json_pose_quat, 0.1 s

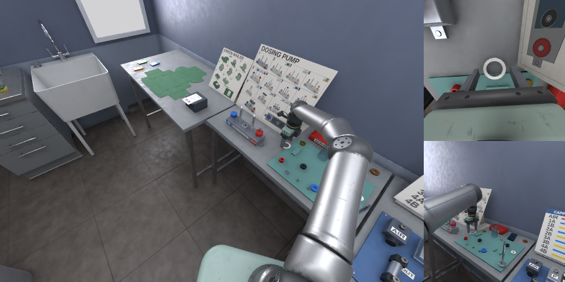R 724 -75 24, -2 -5 -100, 80 -59 1, 70. Base. Camera 9 169 729, 65 17 -74, 25 -97 0
{"arm": {"position": [0.724, -0.075, 0.024], "rotation": [0.015, 0.893, 0.450, -0.021], "gripper": 0.070}, "base": [0.000, 0.000, 0.000]}

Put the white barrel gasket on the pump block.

{"arm": {"position": [0.724, -0.075, 0.015], "rotation": [0.015, 0.893, 0.450, -0.020]}}
